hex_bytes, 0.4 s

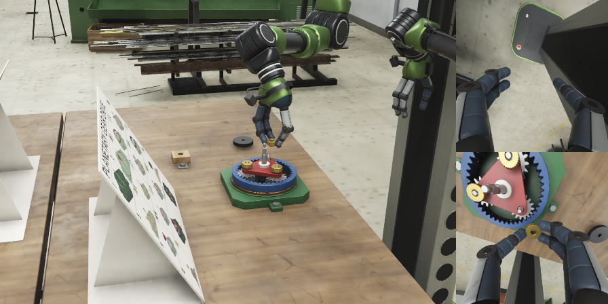R 111 526 1266, 0 100 0, -65 0 76, 17, tips 0 -17 146, 12 19 147, -12 16 147. L 499 510 1447, 1 100 0, 82 0 57, 70, tips 0 44 146, 12 -42 147, -12 -44 146. Base. Camera 622, 0 41 91, 100 0 0

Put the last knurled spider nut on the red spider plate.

8F176E7F77F47F270DFBC8008227EE8007E47FD8007E67F07FC7FF80080080080071C800800800800800800800800800800800800
